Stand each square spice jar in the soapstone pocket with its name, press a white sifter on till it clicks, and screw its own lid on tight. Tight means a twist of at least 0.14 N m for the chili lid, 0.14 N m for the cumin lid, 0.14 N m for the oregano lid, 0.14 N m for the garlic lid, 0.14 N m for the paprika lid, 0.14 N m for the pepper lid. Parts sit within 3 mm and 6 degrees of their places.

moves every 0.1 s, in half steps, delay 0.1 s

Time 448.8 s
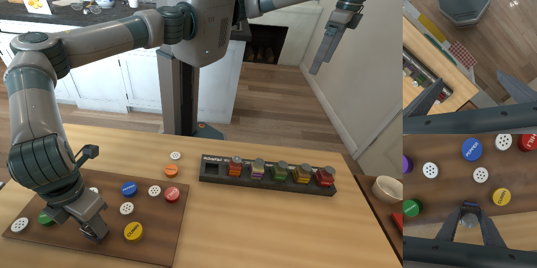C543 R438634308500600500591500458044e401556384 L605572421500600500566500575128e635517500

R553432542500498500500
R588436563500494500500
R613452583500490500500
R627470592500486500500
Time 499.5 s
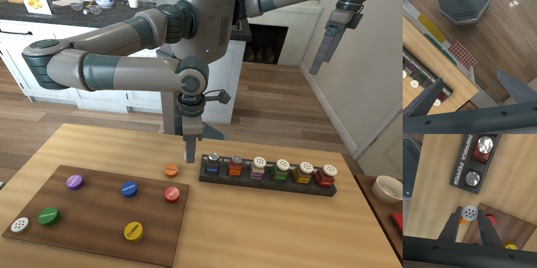C543 R500620358499600500509500400037e416558373 L605572421500600500566500575128e635516500

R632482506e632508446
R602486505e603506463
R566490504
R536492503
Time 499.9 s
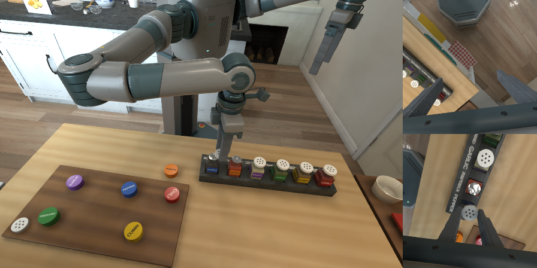C543 R522618359499600500509500400037e438560363 L606572421500600500566500575128e635516500

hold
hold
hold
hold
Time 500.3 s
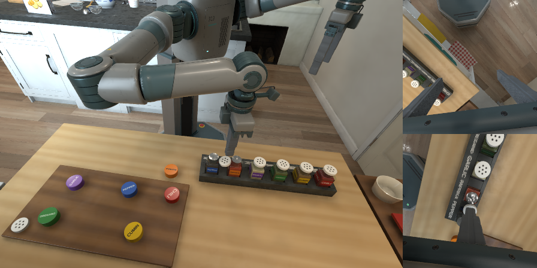C543 R526617359500600500509500400000e442560362 L605572421500600500566500575128e635516500

R500498502500500500540
R500498502500500500540
R500498502500500500537
hold
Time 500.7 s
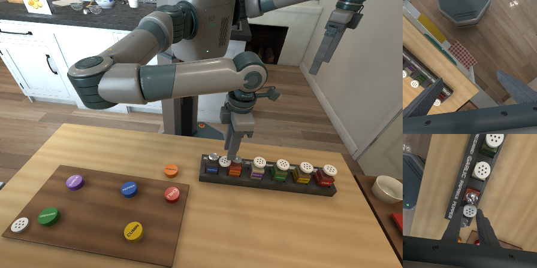C543 R527617358500600500509500400040e443560361 L605572421500600500566500575128e635516500

hold
hold
R494506502502502486500
R490516502501504472500
R486526500503506460500
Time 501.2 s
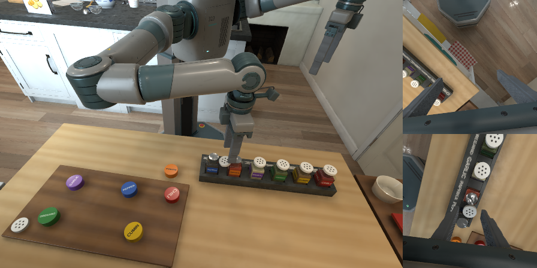C543 R527618358503600500508500400052e442560362 L606572421500600500566500575128e635516500

R484530500503504458500
R490530500501504468500
R496528500
R502522502
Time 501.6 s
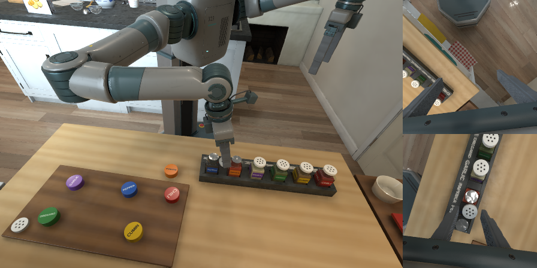C543 R524623358523597501506500400052e426561368 L605572421500600500566500575128e635516500

R502518502
hold
hold
hold
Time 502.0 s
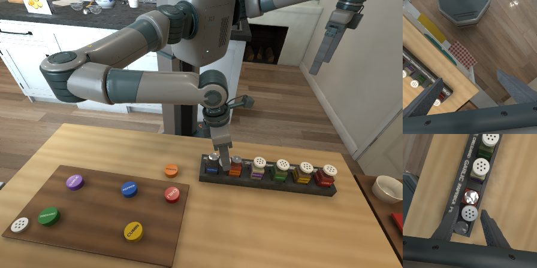C543 R525626358525597501506500400052e424561369 L606572421500600500566500575128e635517500

hold
hold
R500498502500500500460
R500498502500500500460
R500498504500500500460
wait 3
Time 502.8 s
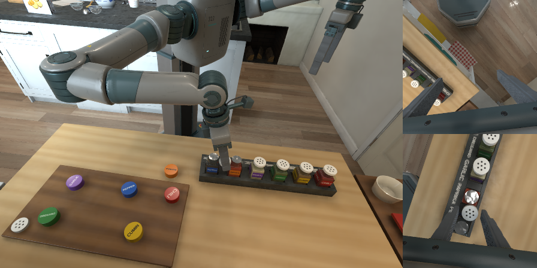C543 R525626358525597501506500400052e424562369 L605572421500600500566500575128e635517500

R500498502500500500460
R500498502500500500490
R500496502500500500490
R498490502500500500490
R498482502500500502500
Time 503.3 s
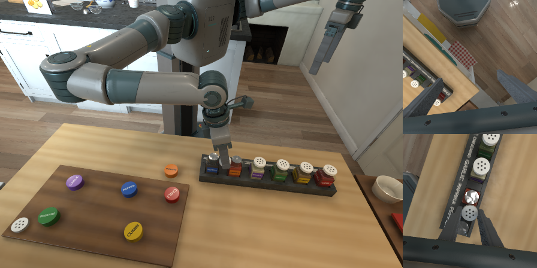C543 R525626358525597501506500400037e424562369 L605572421500600500566500575128e635517500

R498472502500500510500
R502464504499500518500
R508460506497500528500
R512460508497500534500
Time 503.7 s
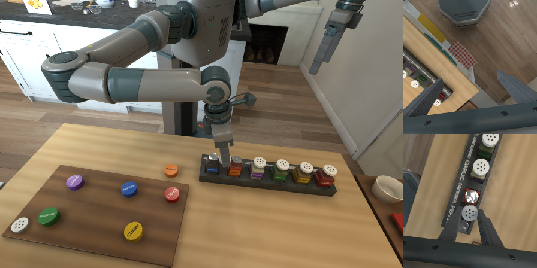C543 R524623358521598502506500400037e426561368 L605572421500600500566500575128e635517500

R512468506497500534500
R510476506499500528500
R506484504499500518500
hold
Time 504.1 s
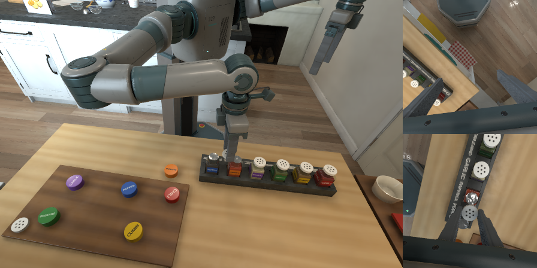C543 R526618359504600500506500400037e439561362 L606572421500600500566500575128e635517500

hold
hold
hold
hold
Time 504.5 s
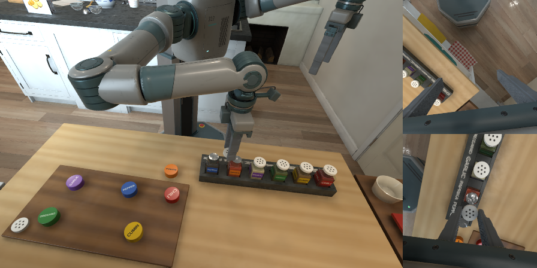C543 R527617359500600500506500400037e443561362 L605572421500600500566500575128e635516500

R510500504
R520504503
R532510503
R536514503
R532518503
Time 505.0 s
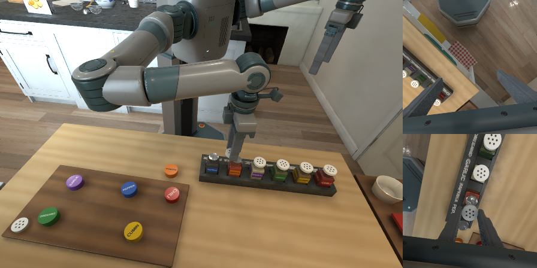C543 R529618359500600500506500400037e445562361 L605572421500600500566500575128e635516500

R524520503
R512522504
R506522504
R502522504
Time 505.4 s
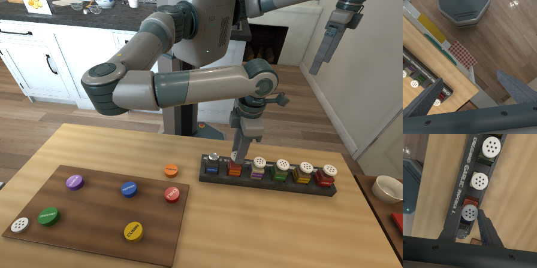C543 R534621359500600500506500400037e449563360 L605572421500600500566500575128e635516500

R500522502
R500520502
R500520502
hold
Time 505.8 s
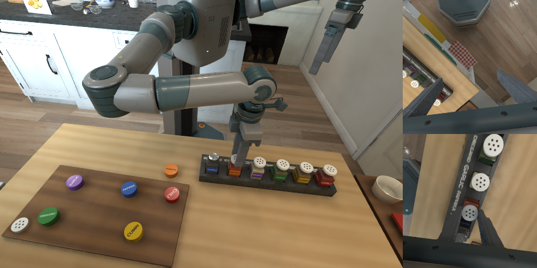C543 R534625359500600500506500400037e449565360 L605572421500600500566500575128e635516500

hold
R500508504
R500502504
hold
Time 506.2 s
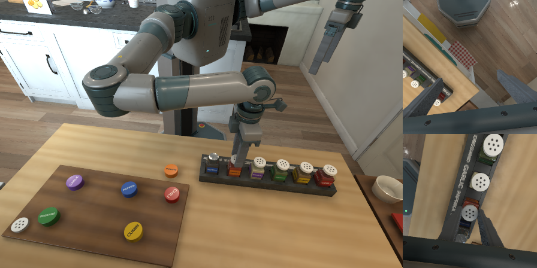C543 R534625359500600500506500400038e449565360 L605572421500600500566500575128e635517499

hold
hold
R500498502
hold
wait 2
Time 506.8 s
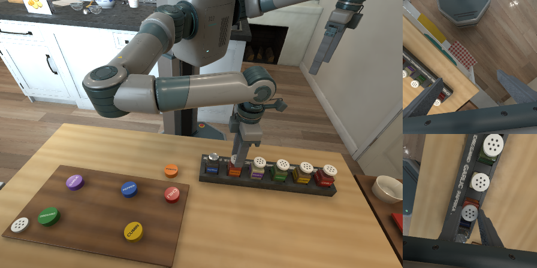C543 R534625359500600500506500400037e449565360 L605572421500600500566500575128e635517500

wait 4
R500498502500500500515
hold
hold
R494486502
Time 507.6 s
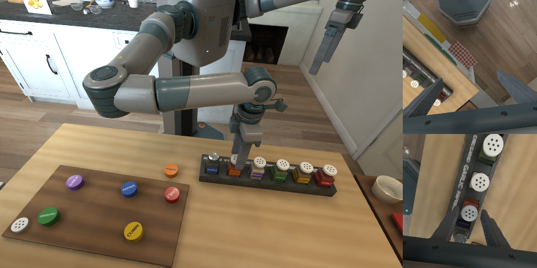C543 R534625359500600500506500400052e449565360 L605572421500600500566500575128e635516500

R486466500
R454456489
R413458477
R373472464
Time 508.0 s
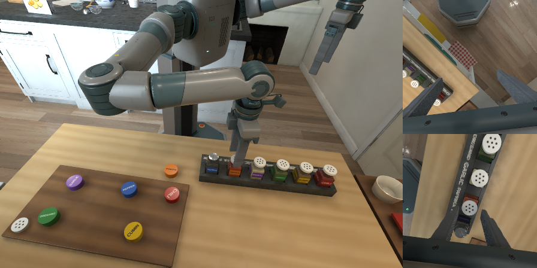C543 R530621358500600500506500400052e447564360 L606572421500600500566500575128e635516500

R349488459
R337502455
R333512453
R333518453
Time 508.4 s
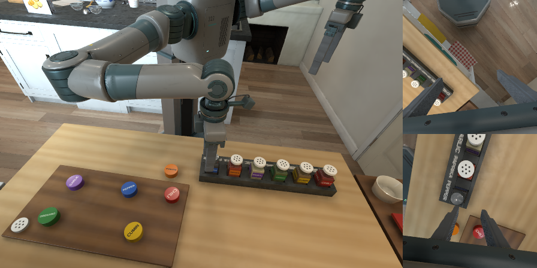C543 R507620351500600500506500400052e427560367 L605572421500600500566500575128e635516500

R333520453
R331520453
R330520451498498500500
R330520451e412472577
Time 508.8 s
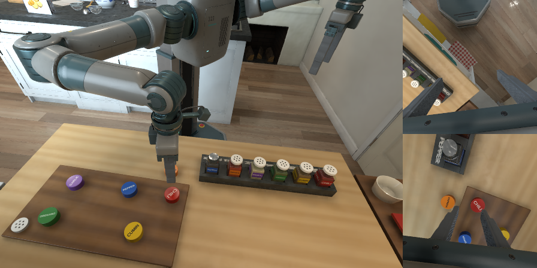C543 R480623343500600501506501400052e406555380 L605572421500600500566500575128e635517500

R330522451
R332520451
R331522453
R331522453
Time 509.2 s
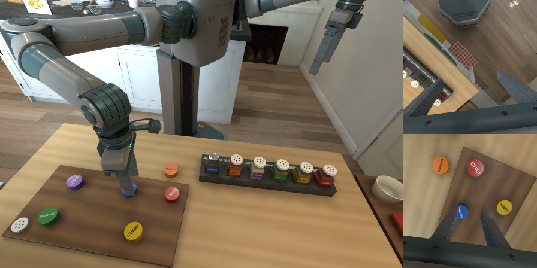C543 R453627335501600500507500400052e393551392 L605572421500600500566500575128e635517500

R330522451e467490541
R330522451
R330520451
R330520451
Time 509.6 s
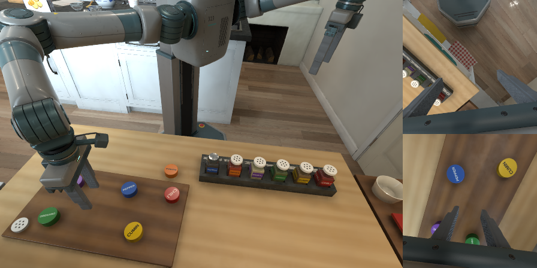C543 R426631326501600500507500400052e386548400 L605572421500600500566500575128e635517500

R331520453
R339520455e508512488
R351518456e515518478
R375516464e519522471
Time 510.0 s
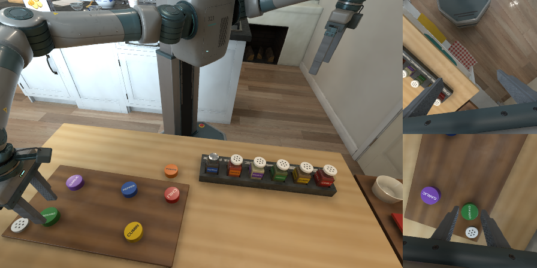C543 R399635319501600501507500400052e386548401 L605572421500600500566500575128e635517500

R403510473
R437506484
hold
hold
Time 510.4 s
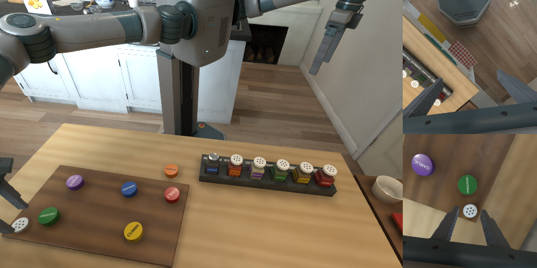C543 R384637314501600500507500400052e388551398 L605572421500600500566500575128e635517500

hold
R500498500
hold
hold
R500500502
